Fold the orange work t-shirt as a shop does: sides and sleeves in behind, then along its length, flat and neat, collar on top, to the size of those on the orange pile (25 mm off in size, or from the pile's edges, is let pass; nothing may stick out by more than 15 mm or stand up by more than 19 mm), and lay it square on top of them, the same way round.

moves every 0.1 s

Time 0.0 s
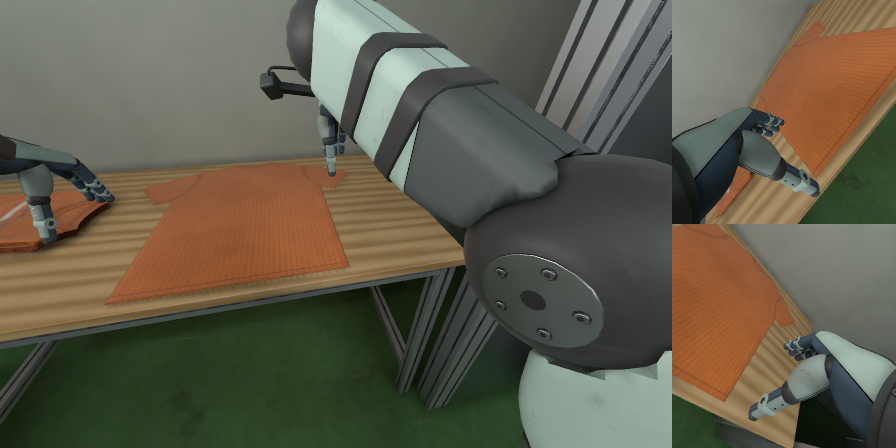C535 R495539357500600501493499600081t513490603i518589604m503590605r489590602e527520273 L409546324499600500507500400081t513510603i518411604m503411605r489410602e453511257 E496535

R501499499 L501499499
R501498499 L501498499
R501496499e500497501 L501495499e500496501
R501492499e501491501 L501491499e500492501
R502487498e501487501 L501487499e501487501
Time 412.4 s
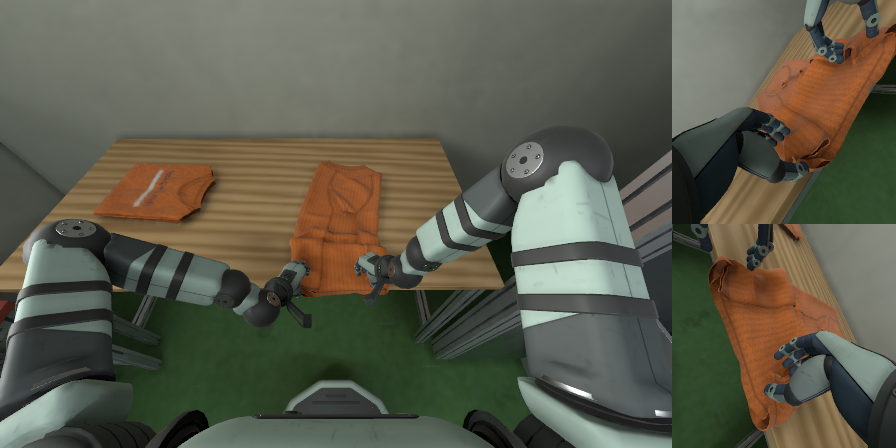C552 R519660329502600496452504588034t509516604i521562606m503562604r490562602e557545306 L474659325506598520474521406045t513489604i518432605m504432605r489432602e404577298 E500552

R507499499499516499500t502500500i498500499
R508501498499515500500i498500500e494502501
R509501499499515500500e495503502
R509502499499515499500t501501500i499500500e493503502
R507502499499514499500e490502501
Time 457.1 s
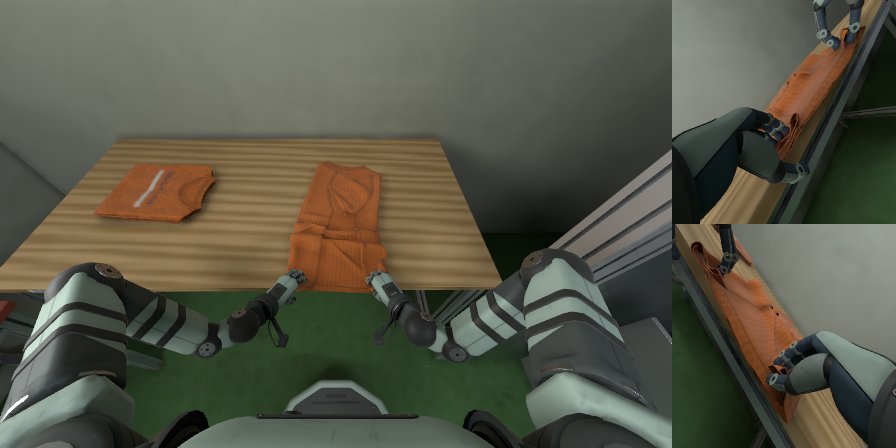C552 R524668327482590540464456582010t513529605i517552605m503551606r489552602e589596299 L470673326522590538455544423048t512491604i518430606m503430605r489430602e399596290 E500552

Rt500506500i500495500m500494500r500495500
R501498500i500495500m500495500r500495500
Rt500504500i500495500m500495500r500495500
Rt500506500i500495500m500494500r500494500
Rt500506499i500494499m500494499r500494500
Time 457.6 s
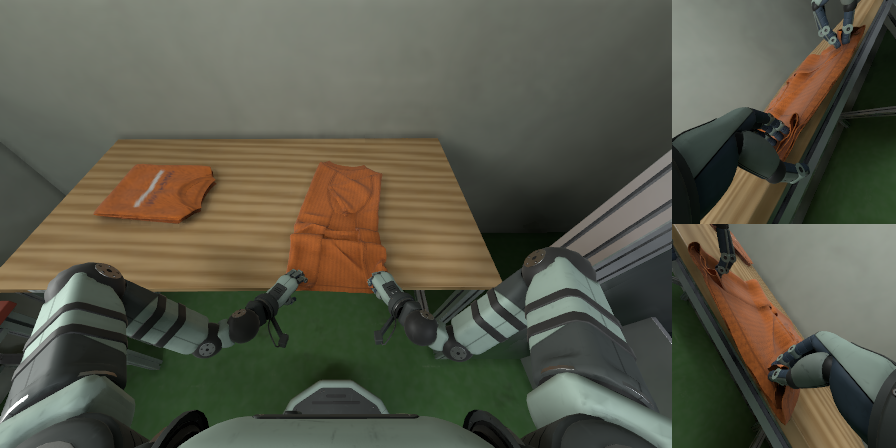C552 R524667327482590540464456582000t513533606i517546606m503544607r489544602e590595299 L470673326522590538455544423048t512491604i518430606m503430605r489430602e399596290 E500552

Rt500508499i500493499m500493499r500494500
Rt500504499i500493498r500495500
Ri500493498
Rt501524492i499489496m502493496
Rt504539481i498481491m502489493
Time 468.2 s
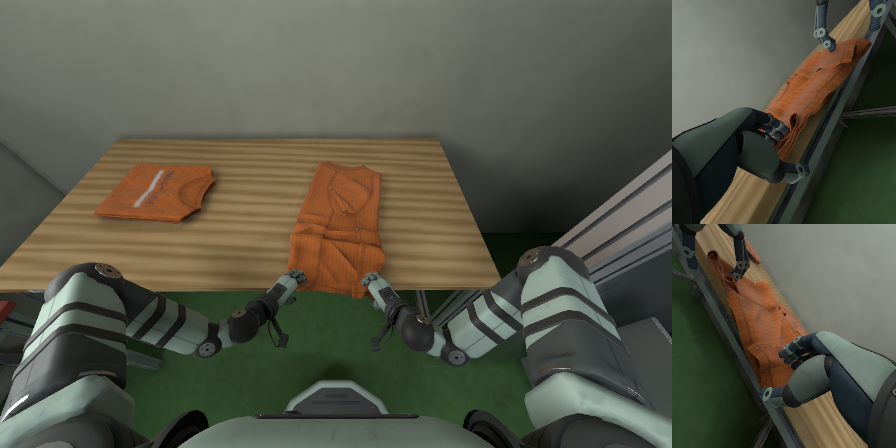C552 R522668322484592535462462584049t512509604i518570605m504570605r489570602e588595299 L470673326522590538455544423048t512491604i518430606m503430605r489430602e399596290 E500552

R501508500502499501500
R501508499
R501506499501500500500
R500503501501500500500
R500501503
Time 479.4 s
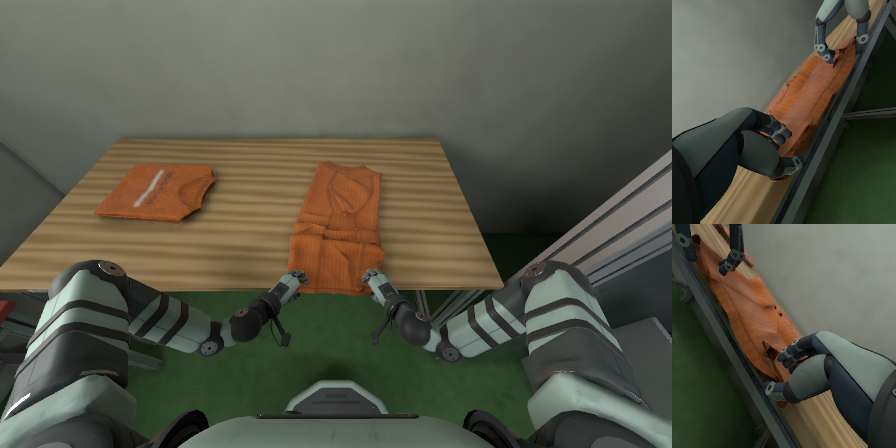C552 R522671328481589542463454581032t512517604i518561605m503562605r489560602e591601296 L472672326522590538455544423029t513479604i518439605m503438605r489440603e400596292 E500552

R500499498t501514497i500491498m500495499r500495500 Lt500501500i500502500m500502500
Rt503529490i499482495m501491497 L502499500t501489497i500509498m500504499r500504500
R500498499t505536482i499476492m501487496r500496500 L502498500t503473490i499516495m500508497
Rt503523488i500482494r500496500 Lt503474489i499515495r500504500
Rt501510496i500488496m500495499r500495500 Lt501490496i500507498m500505499r500504500
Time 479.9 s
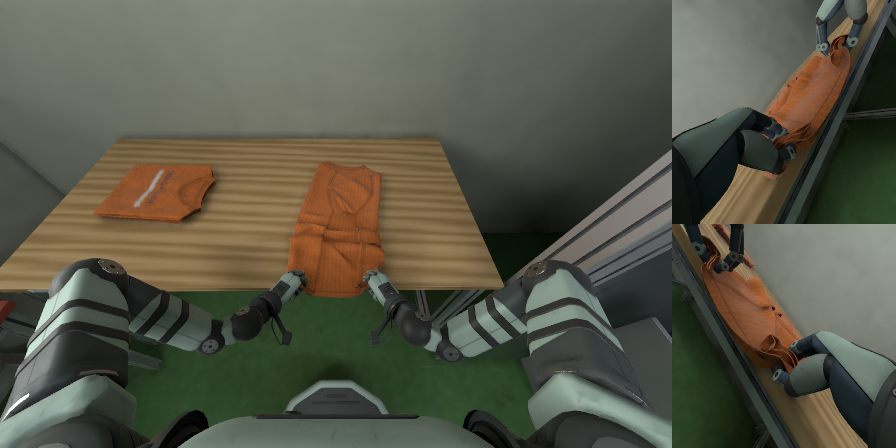C552 R522670328481589542463454581001t515538599i518552603m504553602r489554602e591600296 L472671327522590538455544423002t514462600i517450603m503446603r489446603e401595292 E500552

Rt500503500i500491499m500498501r500496500 L500500499t500499500i500504500m500501501r500504500
Rt499499501i499494499r500496500 Lt500502501i500502500
Rt499497502i500495500m500499501r500495500 Lt499504502i500501500r500503500
Rt499497502 Lt499504503i500500501m500500501
Rt499496502i500497500r500496499 Lt499505502
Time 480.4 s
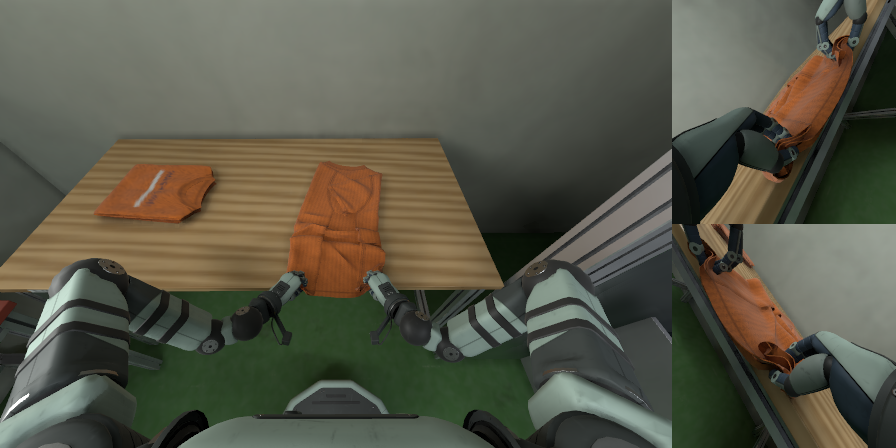C552 R522670328481589542463454581005t514533602i517550605m504551604r489550603e591600296 L472671327522590538455544423006t513467602i517450604m503447604r489450603e401595292 E500552

Rt499497501 Lr500502499
Rt499498501m500500501r500496499 Lr500503499
Rt499498501i500499500 Lt500502501
hold
Li500499500
Lt500501500
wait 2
R496500496t500497501i500502501m499503501r500501501 L503498497t500504501i501497501m500497501r500497501
R493498494500499500500t499483502i501516503m499516503r500517503 L505496494501500500500t500517503i501483504m500485503r499483503
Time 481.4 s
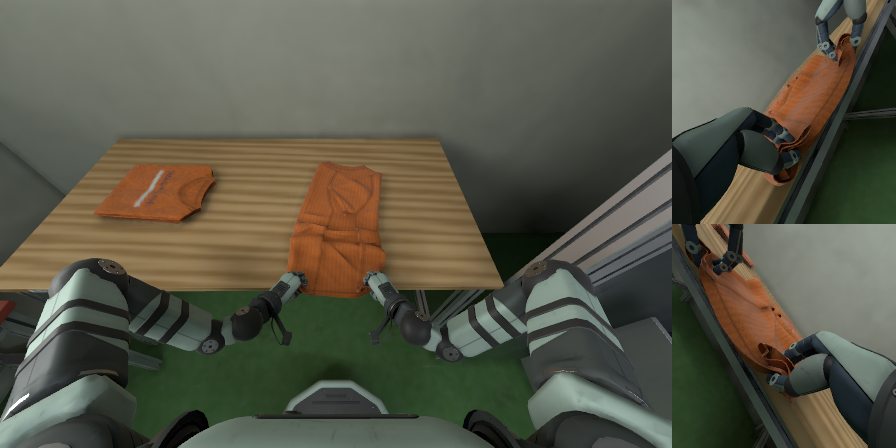C552 R521670328481589542463454581011t513528605i517551606m504552605r489548603e591600296 L473671327522590538455544422013t513473604i517449605m503446605r489451602e401595292 E500552

R494497493t500469501i500529501m500528502r500530502 L505495492501500499500t500531501i500471502m500474502r500469502
R497496493t500468498i500531498m500530499r500532499 L503495493501500499500t500531498i500470498m500472499r501468499
R498497493501500501500i500521497m500521498r501520498 L501497494m500481498r501479498
R498498495r501513497 L501499495501500499500m500490498r500489497
R498499497501499500500 L502500496
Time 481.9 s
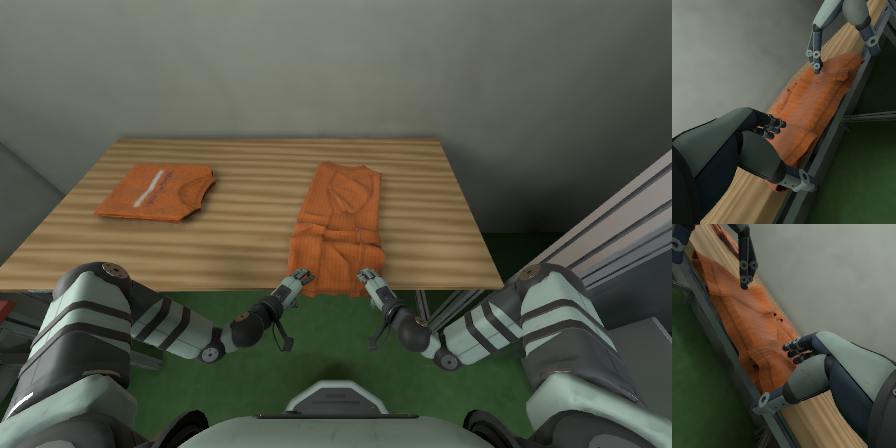C552 R519669325480589542463454580081t513493604i518587605m503586606r489584604e590603295 L474669323523589539455546423080t513507604i518416606m503414606r489415603e401597291 E500552

R499500499501499500500 L502500498501500500500i500497499
R499501499 L502500499501500500500r500499500
R499501499 L502501499501500499500
R499501499501499501500 L501502499501500499500
R499502500 L501502500
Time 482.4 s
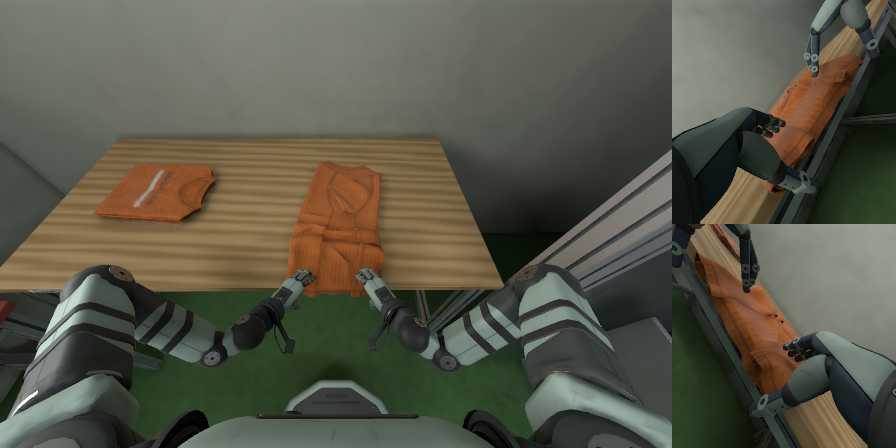C552 R519669325480588543462453580081t513491604i518587605m503587606r489588602e589603295 L475670323524588541456547424081t513508603i518414605m503413605r489412602e402599291 E500552

R499503500 L501502501502500500500
R499503501501500500500 L501502501
R499503501 L501502501501500499500
R499502501 L502502501
R499502502500499500500 L502502502501500499500
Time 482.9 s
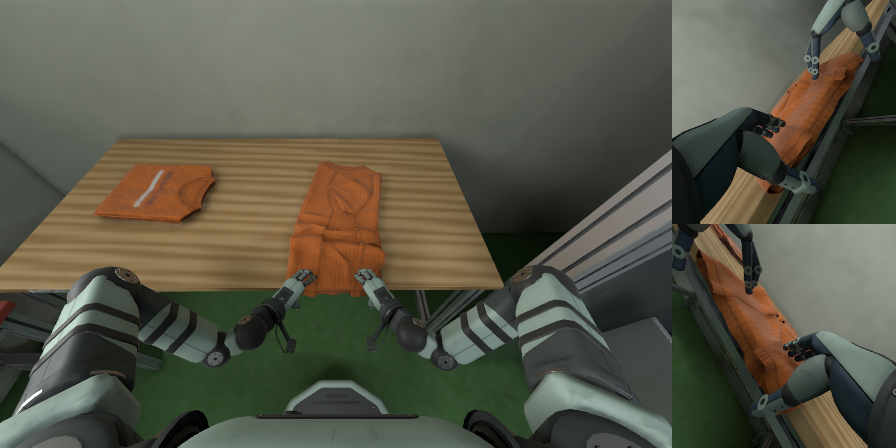C552 R518671326479587544462451579081t513491604i518587605m503587606r489588602e588604295 L476671324525587542456549425081t513508603i518414605m503413605r489412602e403601291 E500552

R499502503501499500500 L501502502
R499502503 L501502503
R498501504 L502502505
R498501506 L502501506
R499501507 L501500506
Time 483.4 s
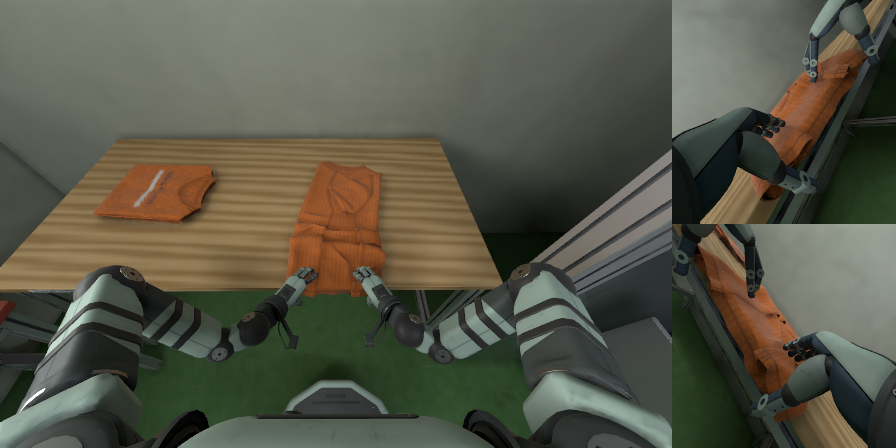C552 R517672329478587544461451578081t513491604i518587605m503587606r489588602e587604296 L477673327526587543456550425081t513508603i518414605m503413605r489412602e404601292 E500552

R500500507 L501500507
R500499507 L501500507
R500499506 L501500506
R500499506 L500499506
R500500505 L500499505e499499499
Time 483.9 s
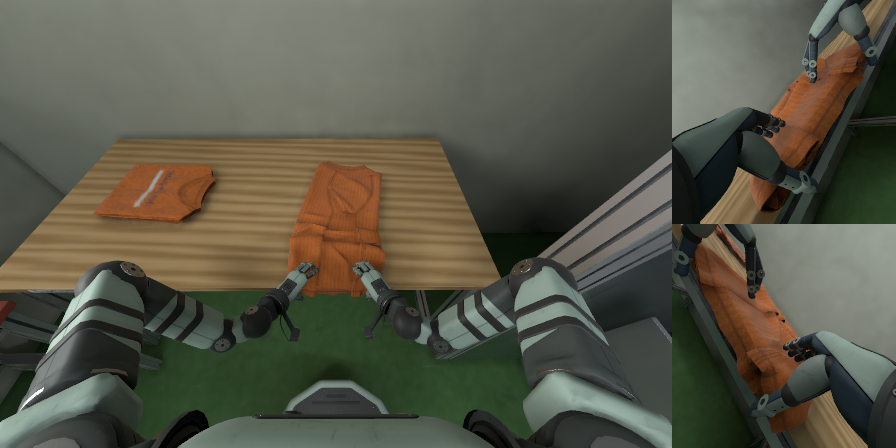C552 R517672333478587544461451578081t513491604i518587605m503587606r489588602e587601298 L477673331525587543456550425081t513508603i518414605m503413605r489412602e405600293 E500552

R500500505 L500499504
R500499503 L500500503
R500499502 L500499503
hold
hold
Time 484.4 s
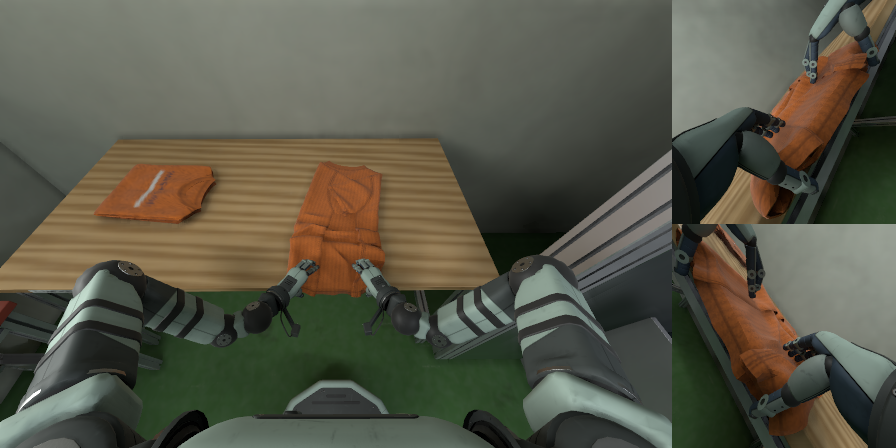C552 R517673335478587544461451578081t513491604i518587605m503587606r489588602e587600298 L477673333525587543456550425081t513508603i518414605m503413605r489412602e405599293 E500552

R500499499
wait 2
L500500499
R501499497 L499500497
R504498492 L497499492
R506499489 L494500490
R507500489 L492501490
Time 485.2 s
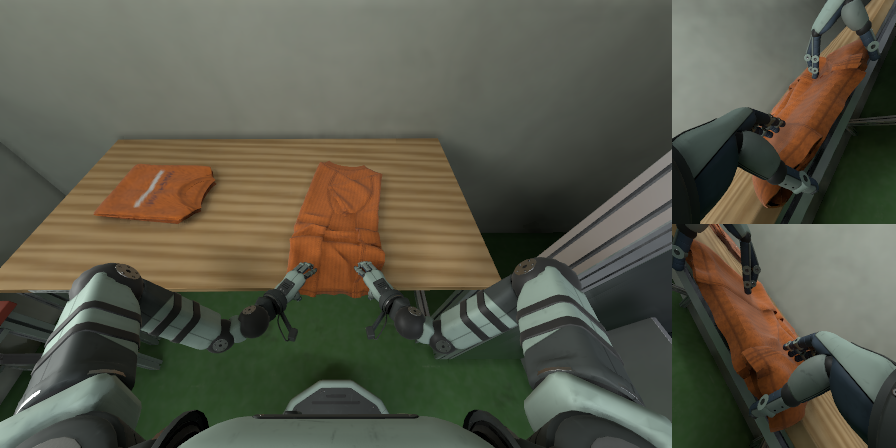C552 R519673332478587544461451578081t513491604i518587605m503587606r489588602e588601297 L475673330525587543456550425081t513508603i518414605m503413605r489412602e404600292 E500552

R507502491 L493502492
R506504494 L495504495
R504505497 L496506498
R502505498 L498506499
R500504500 L500504500
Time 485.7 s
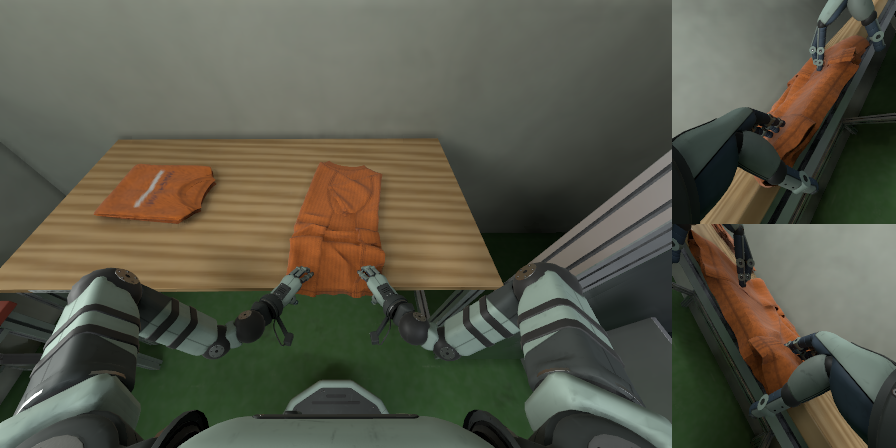C552 R521675330478587544461451578081t513491604i518587605m503588605r489588602e589603296 L473676329526587543456550425081t513508603i518414605m503412605r489412602e403602291 E500552

R500502502 L500502502
R500501503 L500501503m501500500
R500500503 L501500503
R500500504 L501500503
R500500504e503499499 L500500504
